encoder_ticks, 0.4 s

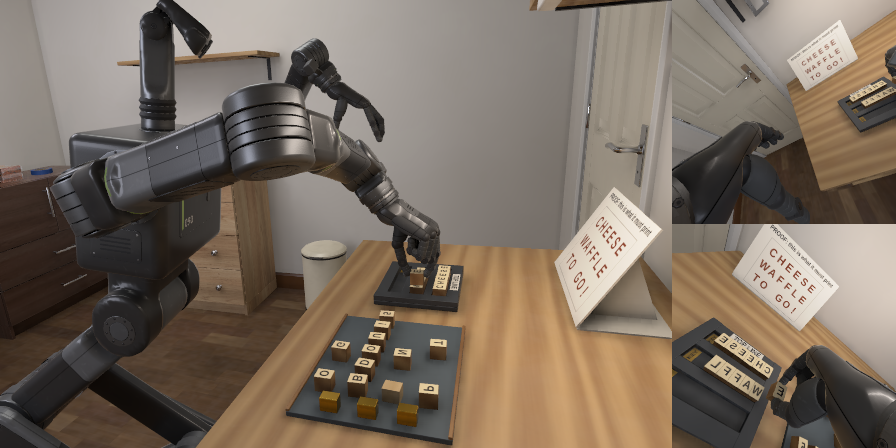R joints 117 20 -110 105 -115 76 -81, 531 -38 77, 0 0 -100, 99 -15 0, 10, tips 15 29 124, 16 63 125, 7 45 63, -10 43 56, -22 42 51. L joints 124 77 -70 123 92 -98 47, 390 320 283, 0 0 -100, -100 0 0, 96, tips 15 12 123, 21 -106 124, 4 -106 125, -13 -107 122, -28 -104 102. Torso joints 192. Base. Camera 508 -850 406, -14 95 -28, 99 14 -5
3383,2278,792,3245,744,2908,1132,10,15,29,124,16,63,125,7,45,63,-10,43,56,-22,42,51,3458,2919,1248,3452,3099,928,2578,96,15,12,123,21,-106,124,4,-106,125,-13,-107,122,-28,-104,102,192,0,0,2048

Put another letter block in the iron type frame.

3352,2084,820,3058,782,2927,1139,0,16,37,122,17,56,123,7,45,63,-10,44,55,-22,42,51,3459,2918,1248,3453,3099,927,2580,96,15,12,123,21,-106,124,4,-106,125,-13,-107,122,-28,-104,102,191,0,0,2048
